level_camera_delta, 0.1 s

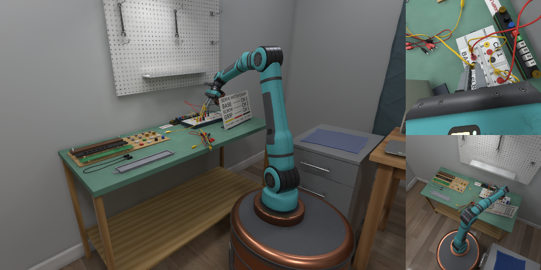R 18 374 1626, -47 81 -34, -59 0 81, 10. Base. Camera 1252, -1 34 94, 100 2 0

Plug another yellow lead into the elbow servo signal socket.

R518536523500500500497 B500500500
